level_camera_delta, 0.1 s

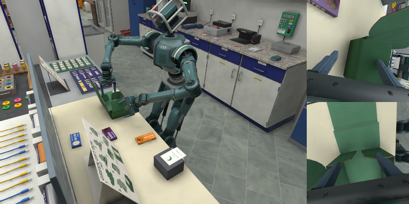R -354 813 1419, -2 100 -1, 85 2 53, 88. L -212 801 1163, -70 61 38, -31 -74 60, 94. Base. Camera 906, -1 54 84, 100 1 0

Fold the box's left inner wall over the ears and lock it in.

R501515503502500496491 L490509516507499504493 B500500500
